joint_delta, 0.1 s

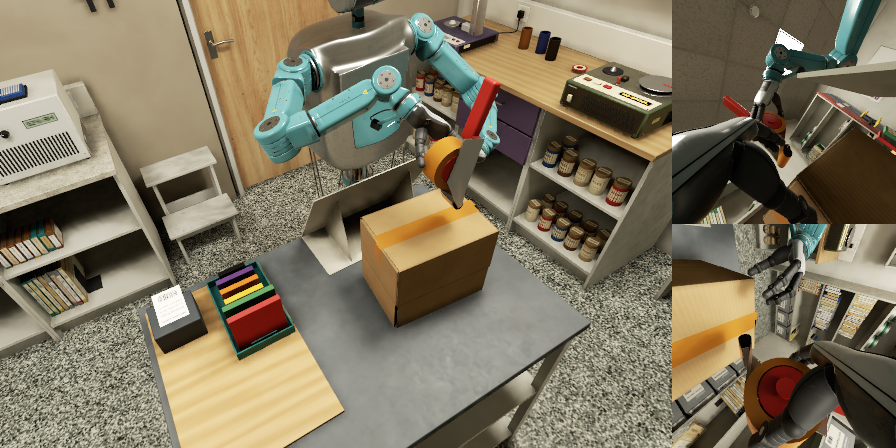R joints 88 44 -67 115 48 -73 -32, 569 -178 407, 80 -40 -45, 30 91 -27, 96, tips 16 -10 123, 21 107 121, 5 108 126. L joints 46 30 -62 91 -10 20 58, 500 -44 247, 36 -82 -45, -12 43 -89, 92, tips 15 6 124, 21 -100 125, 4 -100 125. Torso joints 413. Base. Camera 1078 -793 972, -62 38 -69, 58 81 -7

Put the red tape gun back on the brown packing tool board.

R476576520512532556456492t497529502i500484504m500473500 L529494523512536432539504t500506498i500495499m500494500 B500500500
